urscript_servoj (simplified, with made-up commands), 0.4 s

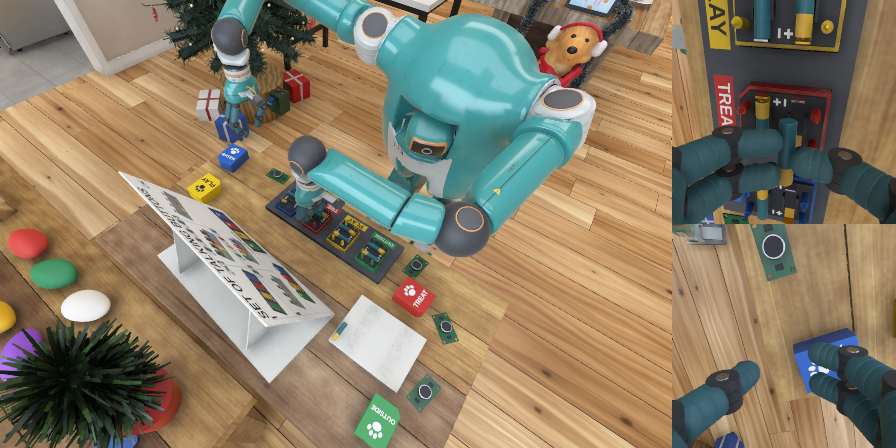R joints 76 104 -56 120 103 -83 39, 390 -381 132, 0 1 -100, 100 -1 0, 32, tips 0 -25 145, 12 24 147, -12 25 147. L joints 97 24 -66 86 -89 90 88, 427 -82 67, -17 -12 -98, 97 13 -18, 5, tips 0 13 129, 12 -9 131, -12 -9 131. Torso joints 437. Base. Camera 757 289 711, -43 -39 -82, -70 71 4
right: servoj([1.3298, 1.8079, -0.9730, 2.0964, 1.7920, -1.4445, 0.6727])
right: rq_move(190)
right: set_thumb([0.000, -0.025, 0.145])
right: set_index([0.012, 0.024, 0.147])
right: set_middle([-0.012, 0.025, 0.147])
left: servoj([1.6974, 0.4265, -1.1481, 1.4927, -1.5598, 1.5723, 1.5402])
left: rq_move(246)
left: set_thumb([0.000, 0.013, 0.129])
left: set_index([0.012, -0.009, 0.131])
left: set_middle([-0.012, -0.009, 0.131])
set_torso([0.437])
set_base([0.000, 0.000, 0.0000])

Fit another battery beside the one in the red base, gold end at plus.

right: set_middle([-0.012, 0.024, 0.147])
left: servoj([1.6698, 0.4087, -1.1735, 1.4662, -1.5883, 1.5425, 1.5105])
left: rq_move(255)
left: set_thumb([0.000, 0.008, 0.126])
left: set_index([0.012, -0.005, 0.128])
left: set_middle([-0.012, -0.005, 0.129])
